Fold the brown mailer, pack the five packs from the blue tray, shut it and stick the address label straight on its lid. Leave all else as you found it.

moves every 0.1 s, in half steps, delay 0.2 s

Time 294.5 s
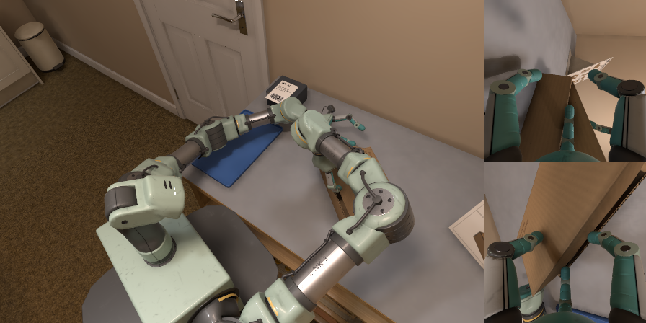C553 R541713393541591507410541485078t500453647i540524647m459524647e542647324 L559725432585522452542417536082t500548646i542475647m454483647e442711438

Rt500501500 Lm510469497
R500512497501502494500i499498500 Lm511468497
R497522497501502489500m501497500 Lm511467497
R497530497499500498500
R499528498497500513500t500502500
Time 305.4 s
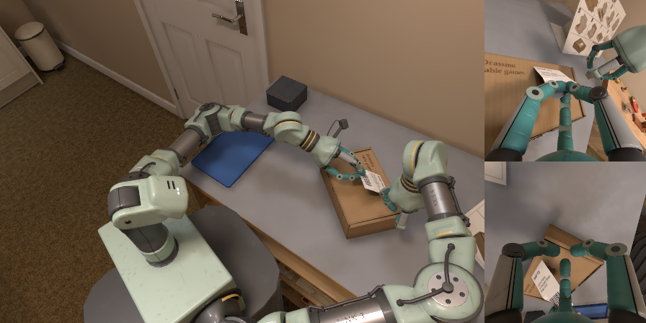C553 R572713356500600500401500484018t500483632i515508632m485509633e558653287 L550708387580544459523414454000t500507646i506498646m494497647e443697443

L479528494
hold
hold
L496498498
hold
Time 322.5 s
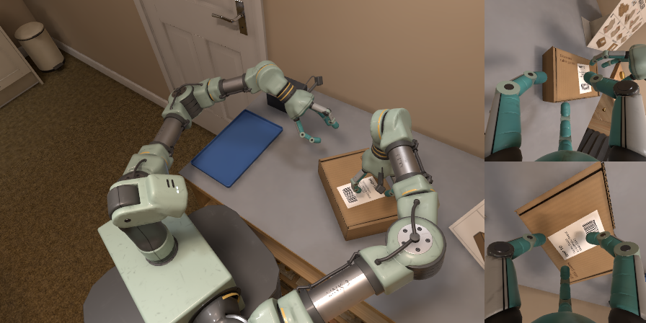C553 R560708375501600500429500570069t500458644i537521644m462521645e555652301 L534701426569560459545421459067t500541646i536480647m464480647e426683451

R477470376
R476472374
R474472376
R478476396
R486484433 L499498498
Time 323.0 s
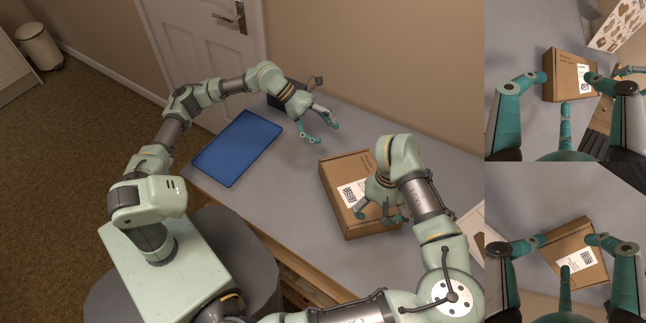C553 R555702347501600500429500570067t500459643i536521644m464521644e558650277 L535701426569560459545421459067t500541646i536479647m464480647e426683451

hold
hold
hold
hold
hold
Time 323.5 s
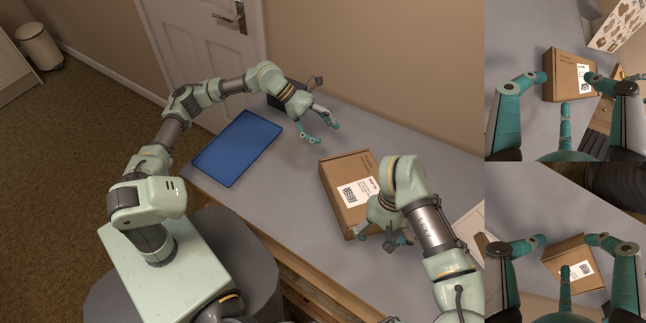C553 R554700339500600500429500570067t500459643i536521644m464521644e558649269 L535701426569560459545421459067t500541646i536479647m464480647e426683451

hold
hold
L496496498
hold
hold
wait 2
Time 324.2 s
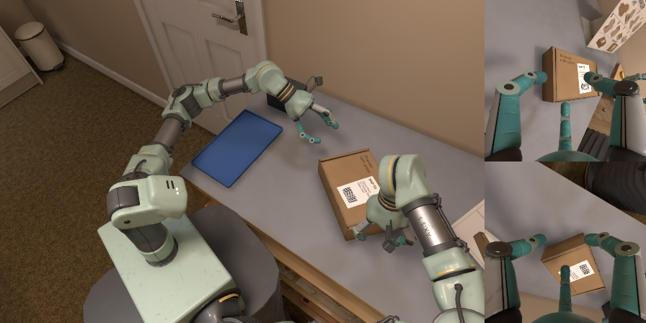C553 R554700339500600500429500570067t500459643i536521644m464521644e558649269 L534701426569560459545421459067t500541646i536479647m464480647e426683451

hold
hold
hold
hold
hold
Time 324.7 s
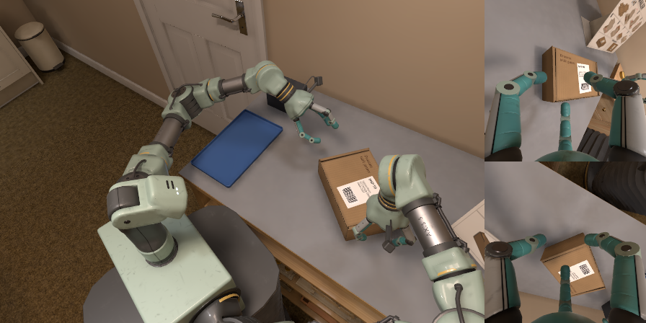C553 R554700339500600500429500570067t500459643i536521644m464521644e558649269 L534701426569560459545421458067t500541646i536479647m464480647e426683451

hold
hold
hold
hold
hold
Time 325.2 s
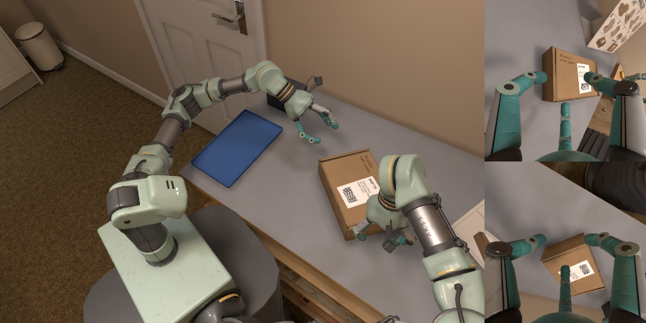C553 R554700339500600500429500570067t500459643i536521644m464521644e558649269 L534701426569560459545421458067t500541646i536479647m464480647e426683451

done
